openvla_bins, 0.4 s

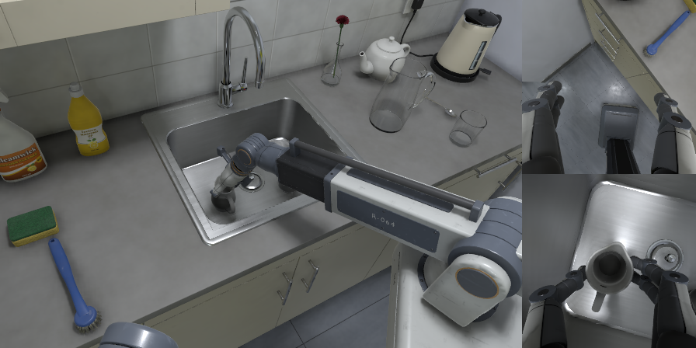R -105 39 1148, -36 39 85, 68 -52 53, 52, tips 0 -35 145, 12 35 147, -12 34 146. L -209 291 494, -42 53 73, 21 -73 65, 126, tips 0 75 145, 12 -74 147, -12 -74 147. Camera 1003, 9 -65 -76

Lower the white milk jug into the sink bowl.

128 130 131 128 128 128 76 128 128 128 128 128 128 128 128 128 128 128 128 128 128 128 255 128 128 128 128 128 128 128 128 128
